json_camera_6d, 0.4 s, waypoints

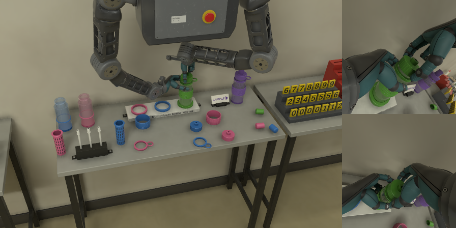R 78 -192 1890, 3 78 62, 18 -61 77, 71, tips 15 4 124, 24 90 125, 6 90 125, -10 40 66. L 76 -151 1920, 94 19 28, 11 61 -78, 60, tips 15 -9 125, 24 -84 125, 6 -84 125, -10 -43 56. Base. Camera 1213, 1 -79 -62
{"right": {"position": [0.078, -0.192, 1.890], "rotation": [-0.982, -0.091, 0.163, 0.185, -0.613, 0.768], "gripper": 0.071, "thumb": [0.015, 0.004, 0.124], "index": [0.024, 0.090, 0.125], "middle": [0.006, 0.090, 0.125], "ring": [-0.010, 0.040, 0.066]}, "left": {"position": [0.076, -0.151, 1.920], "rotation": [0.321, -0.766, -0.557, 0.112, 0.615, -0.781], "gripper": 0.060, "thumb": [0.015, -0.009, 0.125], "index": [0.024, -0.084, 0.125], "middle": [0.006, -0.084, 0.125], "ring": [-0.010, -0.043, 0.056]}, "base": [0.000, 0.000, 0.000]}

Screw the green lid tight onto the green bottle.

{"right": {"position": [0.077, -0.192, 1.889], "rotation": [-0.805, 0.386, -0.451, -0.594, -0.512, 0.621], "gripper": 0.071, "thumb": [0.015, 0.004, 0.124], "index": [0.024, 0.090, 0.125], "middle": [0.006, 0.091, 0.125], "ring": [-0.010, 0.040, 0.066]}, "left": {"position": [0.076, -0.151, 1.920], "rotation": [0.320, -0.767, -0.555, 0.112, 0.613, -0.782], "gripper": 0.045, "thumb": [0.019, -0.050, 0.115], "index": [0.022, -0.063, 0.123], "middle": [0.006, -0.063, 0.120], "ring": [-0.010, -0.043, 0.056]}, "base": [0.000, 0.000, 0.000]}
